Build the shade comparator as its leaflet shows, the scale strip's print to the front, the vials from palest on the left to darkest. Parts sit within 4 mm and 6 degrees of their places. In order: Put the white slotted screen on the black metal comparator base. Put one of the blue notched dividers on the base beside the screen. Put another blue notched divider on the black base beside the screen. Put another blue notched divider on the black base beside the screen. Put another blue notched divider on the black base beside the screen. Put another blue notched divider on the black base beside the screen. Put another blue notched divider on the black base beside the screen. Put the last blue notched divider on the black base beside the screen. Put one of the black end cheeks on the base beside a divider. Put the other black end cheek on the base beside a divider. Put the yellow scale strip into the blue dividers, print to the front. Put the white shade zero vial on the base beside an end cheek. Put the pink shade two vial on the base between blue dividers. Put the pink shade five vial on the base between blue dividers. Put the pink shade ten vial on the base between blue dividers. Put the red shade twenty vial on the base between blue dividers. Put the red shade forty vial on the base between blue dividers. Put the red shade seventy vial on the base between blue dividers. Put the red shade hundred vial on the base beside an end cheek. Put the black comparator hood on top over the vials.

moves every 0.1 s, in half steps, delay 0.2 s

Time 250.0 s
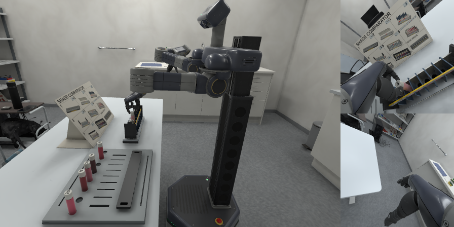C522 R511568660500600500422500563096t515488623i521606624m504606625r487607622l472604602e489522587 L452600496499600501600501502008t515470624i515437625m506455563r490458556l478458551e480534419

L502512498
hold
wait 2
L502500498
L502502498
L502504498
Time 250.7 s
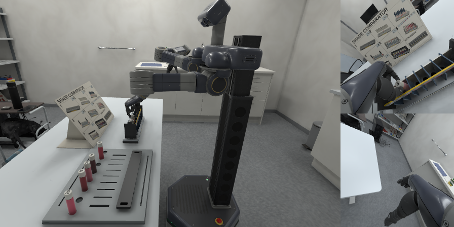C522 R511568660500600500422500563096t515488623i521606624m504606625r487607622l472604602e489522587 L452603496499600501600501502008t515470624i515437625m506455563r490458556l478458551e480536419

L502504498
L502504498
L502504498
L502506500
L502508500
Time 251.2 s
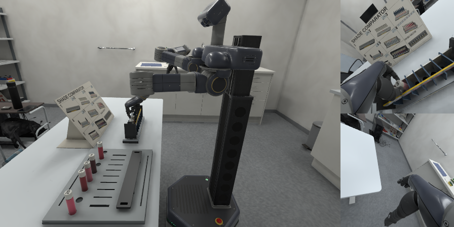C522 R511568660500600500422500563096t515488623i521606624m504606625r487607622l472604602e489522587 L452605496499600501600501502008t515470624i515437625m506455563r490458556l478458551e480537419

L502508498
L502506498
L502504498t502490497r500499500
hold
hold
